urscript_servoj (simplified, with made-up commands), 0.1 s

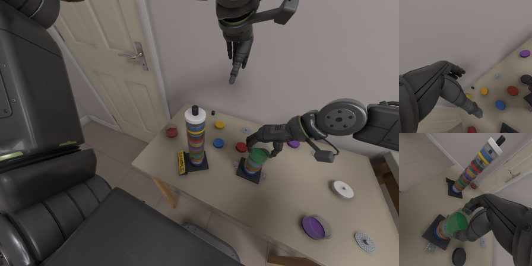R joints 114 40 -114 116 122 -42 -30, 418 -34 133, 0 0 -100, 0 100 0, 48, tips 13 8 105, 20 68 105, 6 69 105, -8 35 47, -18 35 43. L joints 147 34 -116 108 102 -71 68, 484 101 332, 0 0 -100, -100 -1 0, 81, tips 13 10 103, 18 -89 104, 3 -90 105, -11 -90 102, -24 -88 86. Torso joints 621. Base. Camera 124 35 489, 59 29 -75, 44 -90 0
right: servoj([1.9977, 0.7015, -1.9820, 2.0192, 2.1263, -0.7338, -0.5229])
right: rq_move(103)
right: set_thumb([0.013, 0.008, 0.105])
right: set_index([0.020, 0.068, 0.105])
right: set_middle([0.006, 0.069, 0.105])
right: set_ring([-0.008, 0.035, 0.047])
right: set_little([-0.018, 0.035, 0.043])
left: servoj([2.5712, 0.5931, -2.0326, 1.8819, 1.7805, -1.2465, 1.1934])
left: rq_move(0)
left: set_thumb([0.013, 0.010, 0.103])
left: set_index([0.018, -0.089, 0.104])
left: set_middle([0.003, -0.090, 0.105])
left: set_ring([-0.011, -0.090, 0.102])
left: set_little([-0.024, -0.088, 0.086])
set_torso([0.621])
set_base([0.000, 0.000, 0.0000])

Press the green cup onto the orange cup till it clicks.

right: servoj([1.9855, 0.7033, -1.9920, 2.0251, 2.1093, -0.7193, -0.5217])
right: rq_move(150)
right: set_thumb([0.016, 0.049, 0.092])
right: set_index([0.018, 0.047, 0.101])
right: set_middle([0.005, 0.048, 0.099])
right: set_ring([-0.008, 0.035, 0.048])
set_base([0.000, 0.000, -0.0001])
